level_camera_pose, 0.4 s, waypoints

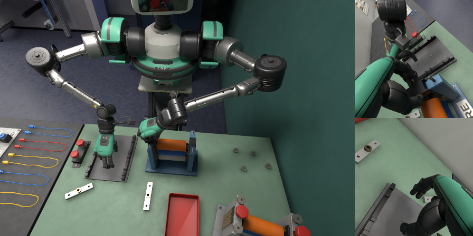R -276 749 369, -4 100 1, -8 0 -100, 59, tips 15 9 125, 23 84 126, 7 84 126, -10 40 66, -22 39 60. L -97 636 407, 0 100 0, 100 0 -7, 22, tips 16 -29 124, 24 -66 125, 7 -66 125, -10 -42 56, -22 -42 51. Base. Camera 849, 1 78 62, 100 -1 0
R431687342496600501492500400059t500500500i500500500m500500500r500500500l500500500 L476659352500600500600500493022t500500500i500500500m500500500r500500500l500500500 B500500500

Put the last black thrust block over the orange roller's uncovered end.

R431687342496600501492500400060t499500500i500501500r500500499 L476662352500600500600500493007t502479493i498510497m499510496r500500501
